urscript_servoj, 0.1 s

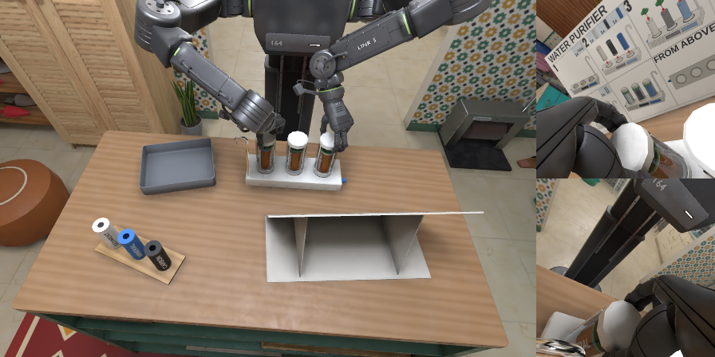R joints 103 26 -114 90 139 -81 -108, 430 -72 166, 0 0 -100, -93 37 0, 49, tips 12 9 105, 19 71 106, 4 70 105, -8 35 48, -18 34 43. L joints 121 22 -128 131 69 -78 139, 428 103 167, 0 -1 -100, -87 -50 1, 49, tips 15 -9 105, 20 -71 105, 5 -71 105, -8 -36 47, -18 -35 43. Torso joints 740. Base. Camera 1016 -37 775, -59 -3 -80, -7 100 2
servoj([1.7917, 0.4592, -1.9939, 1.5719, 2.4187, -1.4055, -1.8907]) # right
rq_move(100) # right
set_thumb([0.012, 0.009, 0.105]) # right
set_index([0.019, 0.071, 0.106]) # right
set_middle([0.004, 0.070, 0.105]) # right
set_ring([-0.008, 0.035, 0.048]) # right
set_little([-0.018, 0.034, 0.043]) # right
servoj([2.1187, 0.3816, -2.2375, 2.2855, 1.1984, -1.3690, 2.4310]) # left
rq_move(99) # left
set_thumb([0.015, -0.009, 0.105]) # left
set_index([0.020, -0.071, 0.105]) # left
set_middle([0.005, -0.071, 0.105]) # left
set_ring([-0.008, -0.036, 0.047]) # left
set_little([-0.018, -0.035, 0.043]) # left
set_torso([0.740])
set_base([0.000, 0.000, 0.0000])

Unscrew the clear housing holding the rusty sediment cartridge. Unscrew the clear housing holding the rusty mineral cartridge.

servoj([1.7949, 0.4715, -1.9960, 1.5860, 2.4210, -1.3924, -1.8730]) # right
rq_move(143) # right
set_thumb([0.012, 0.013, 0.104]) # right
set_index([0.019, 0.069, 0.106]) # right
set_middle([0.004, 0.068, 0.105]) # right
set_little([-0.018, 0.035, 0.043]) # right
servoj([2.1352, 0.3688, -2.2518, 2.2906, 1.2000, -1.3524, 2.4259]) # left
rq_move(143) # left
set_thumb([0.015, -0.013, 0.104]) # left
set_index([0.020, -0.068, 0.105]) # left
set_middle([0.005, -0.068, 0.105]) # left
set_little([-0.018, -0.034, 0.043]) # left
set_base([0.000, 0.000, -0.0001])
